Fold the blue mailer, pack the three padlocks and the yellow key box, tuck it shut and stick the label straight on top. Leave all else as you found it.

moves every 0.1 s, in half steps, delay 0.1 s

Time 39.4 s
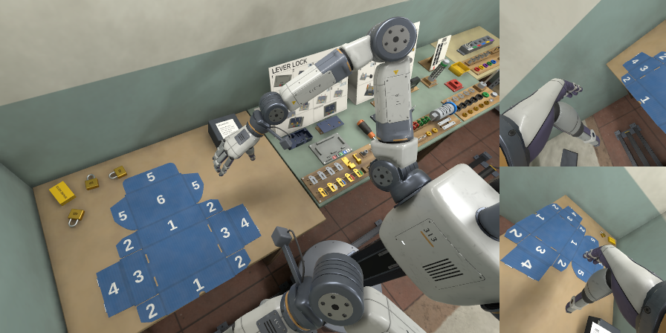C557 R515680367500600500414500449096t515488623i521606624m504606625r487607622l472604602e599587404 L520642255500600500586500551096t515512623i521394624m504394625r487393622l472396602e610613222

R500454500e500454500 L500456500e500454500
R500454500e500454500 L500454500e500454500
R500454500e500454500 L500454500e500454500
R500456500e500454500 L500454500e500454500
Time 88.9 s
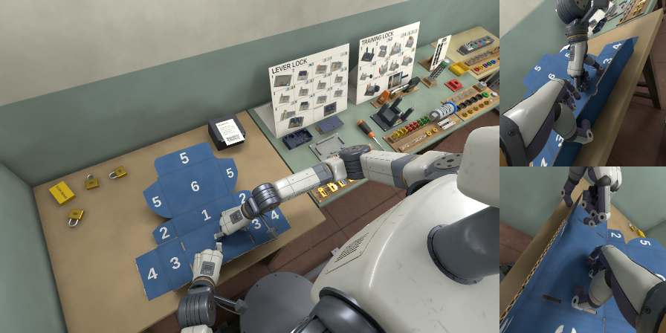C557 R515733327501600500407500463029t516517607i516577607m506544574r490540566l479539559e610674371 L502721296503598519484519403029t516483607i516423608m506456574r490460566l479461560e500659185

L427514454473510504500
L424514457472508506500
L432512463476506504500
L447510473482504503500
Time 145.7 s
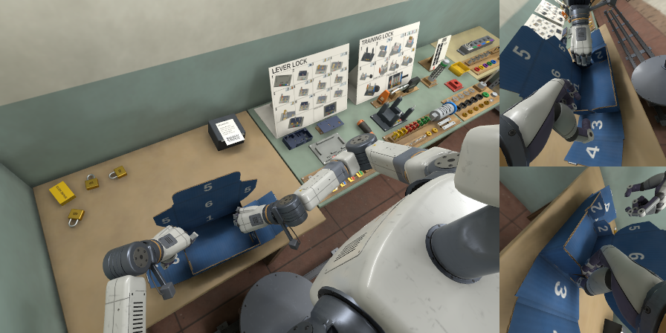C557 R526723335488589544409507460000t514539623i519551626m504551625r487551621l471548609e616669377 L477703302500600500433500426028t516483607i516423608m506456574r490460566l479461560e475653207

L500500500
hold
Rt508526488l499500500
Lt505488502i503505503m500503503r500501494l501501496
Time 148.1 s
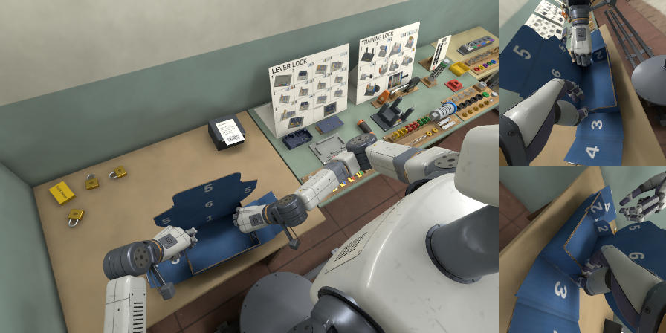C557 R526723335488589544409507460000t515539624i519551626m504551625r487551621l471549609e616669377 L477703302500600500433500426019t517453621i521418623m504419614r491462559l479462554e475653207

L496498499i500496501m500497503
L478496490500504500500i500496501m500497503
Rr500500501l499500500 L454494478500506500500m500497503
L426492464500510500500i500497501m500497503
L410492456500512500500i500496501m500496502
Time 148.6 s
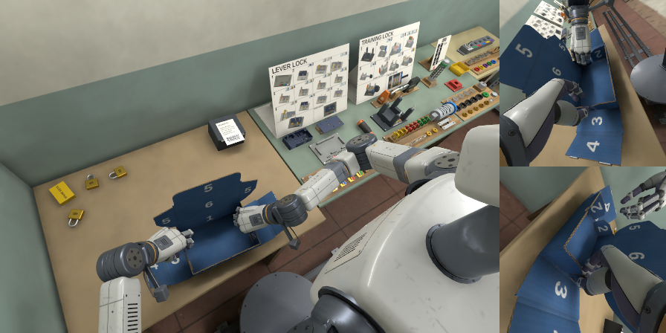C557 R526723335488589544409507460000t515539624i519551626m504551625r487551622l471549609e616669377 L472702299500600500431500427023t517453621i521414625m504415619r491462559l479462554e474651206

Rr500498499l502499500 L401490451499512502500m500496502
L402490452499512502500i500496500m500496502
L404490451500512500500i500495500m500497502
L407494453500512500500m500497502
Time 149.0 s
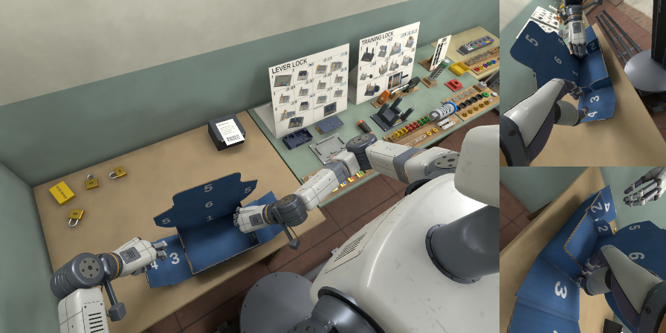C557 R526723335488589544409507460000t515539624i519551626m504551625r487551622l472549609e616669377 L453700289500600500425500433028t517453621i521409625m504410621r491462559l479462554e472647206

L422516463499510502500i500497500m500496502
L445540473499508502500i500497500m500496502
L469560485i500497500m500496502
Rm500495497l499500500 L488570496500502500500i500497500m500496501
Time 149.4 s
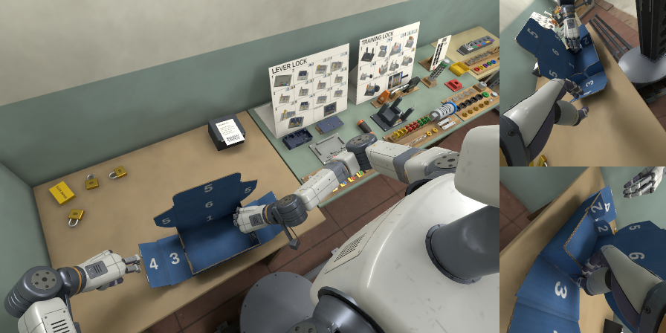C557 R526723335488589544409507460000t515539624i519551626m504551625r487551622l472549609e616669377 L438706282500600500421500438034t517453621i521403625m504404624r491462559l479462554e470649211

L505572504501502496500m500497501
L517566508505504491500
L529548518514508483500
L543530527519512474500
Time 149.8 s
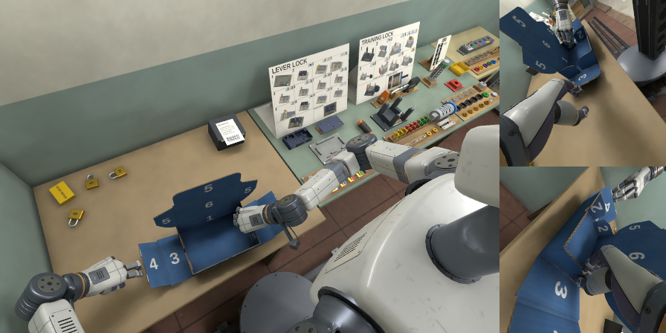C557 R526723335488589544409507460000t515539624i519551626m503551624r487551622l471549609e616669377 L440718283505600503420505440036t517453621i521401625m504402625r491462559l479462554e472655216

Rt504525489i500482492m501496499r501497499l502499500 L550510533521516471500
L552498534520518469500m499497500
Ri499483492 L555490537518518471500m499496499
Ri497486494m500496498r500498499 L557488538515518471500m500496499
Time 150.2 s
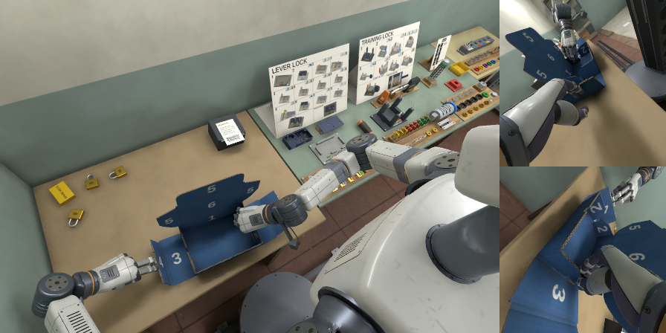C557 R526723336488589544408507461000t517539624i523551626m504550625r488548621l472548609e616669377 L450719290525596515418530451036t517453621i521401625m504401625r491462559l479462554e474661224

Ri496488495 L558486537513514474500
L560488533510508478500m501499500
Rt502524489i497484493 L559494529508504483500m501501501
R500504500500500500500i498481491 L555498527504502488500i500498499m501503502
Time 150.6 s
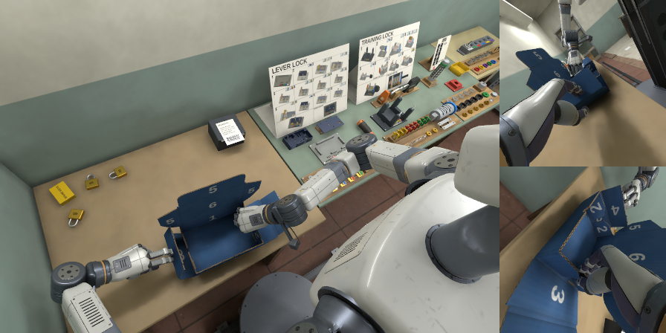C557 R526723335488589544408507461000t516540623i519553626m503550625r487547620l473548609e616669377 L463716297544587522421549462037t517453621i521402626m504400625r491462559l479462554e477665228

Rt502523490i500479490 L552504524m501504502
Rt502523490i502478490m501496498 L551508523m501505502
Ri498482492 L549516522497500507500i500500501m500507501
L542520518494498513500i500501501m499508500e509506482
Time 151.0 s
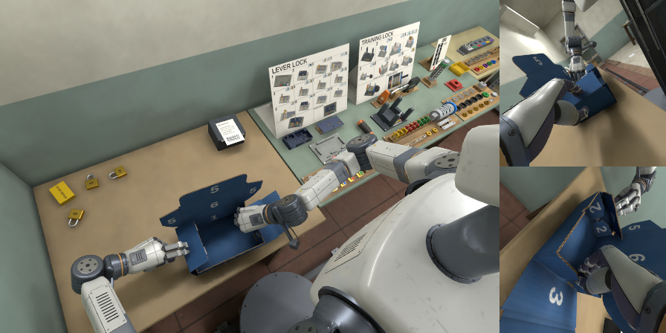C557 R526723336488589545408507461000t518540624i522553626m504550624r488547620l473548609e617669377 L474716302545586522422550463038t517453621i521400625m505400626r491462559l479462554e480668226

L527518511
Rt499524489i496485493 L510512503495500506500m498506499
L500508500m499503499
Ri497483493 Lm499499499
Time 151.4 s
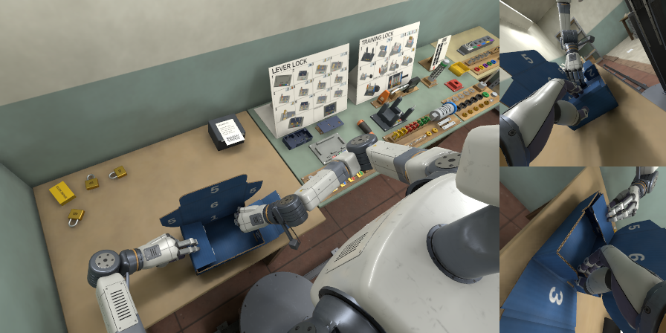C557 R526723336488589545408507461000t518540624i521553626m504550625r488547620l473548609e617669377 L477718304542589520420546462035t517453621i521401626m503405625r491462559l479462554e481668225

Rt499522490i499480491 Lm500496500
Lm501495501
Ri496484493 Lm502498502
R500504497i497482492 Li500501499m502500502
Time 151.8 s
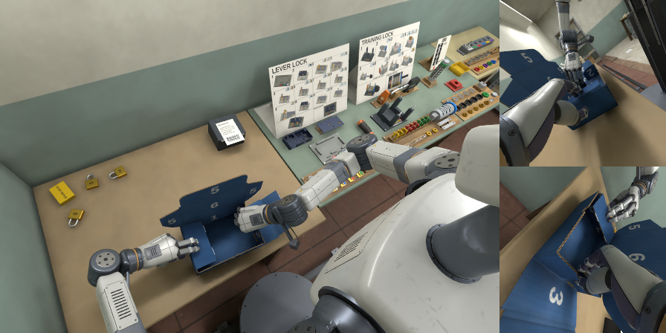C557 R526723336488589545408507461000t518540624i522553626m504550625r488547620l473548609e617669377 L477718304542589520420546462038t517453621i521400625m504400625r491462559l479462554e481668225

L500504500i500500499m502502502
L506504502494500513500i500502500m501504501
Rt498522490i498481491 L515506504488500524500i500503501m500506500
L519506505485500531500i500504502m498507499
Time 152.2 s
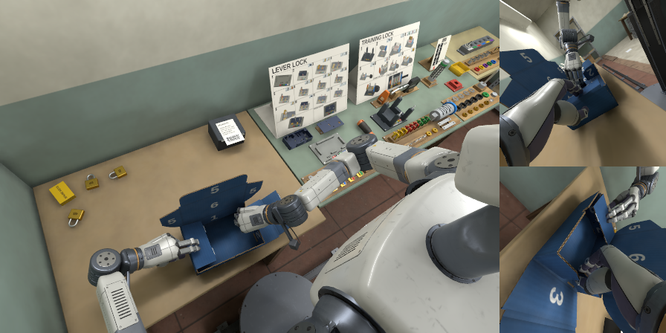C557 R526723336488589545408507461000t517540623i521553626m504550625r488547620l473548609e617669377 L478718304535592517417539461036t517453621i521401625m505401626r491462559l479462554e480668224

L521508506484500533500i500506502m497505499
L513506506484500533500i499505502m497503499
L507506503484500533500i499502501m498499499
L503504503484500533500i499498500m500495500
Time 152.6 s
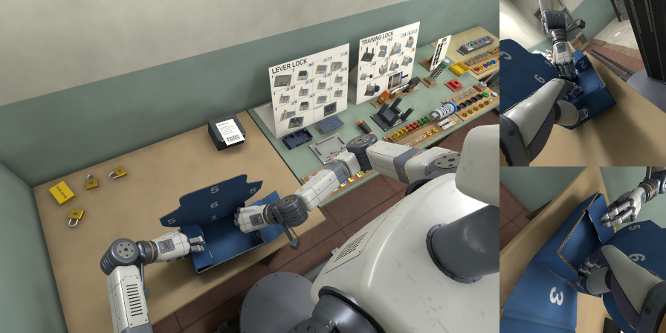C557 R526723336488589545408507461000t517540623i522553626m504550625r488547620l473548609e617669377 L480719305518598508411519458033t517453621i521405627m502406625r491462559l479462554e479666221

L504506501485500531500t501497498i501494498m502492500
L503504503491500521500t501496498i501494498m502496501
Rt497522490 Lt501496498i502494498m501500501
Lt501496497i502495498m501504501
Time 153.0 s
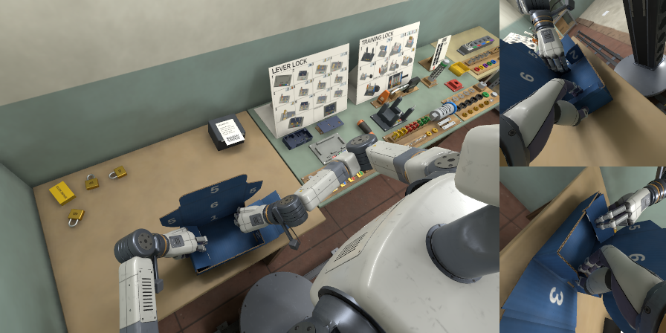C557 R526723336488589545408507461000t517540623i522553626m504550625r488547620l473548609e617669377 L480720305500600500410500457039t517452621i521398625m504398625r491462559l479462554e478664221

Li501500499m501507501
Lt500495497i499505501m501509501
L500500500t501493496i499506502m500509500
hold
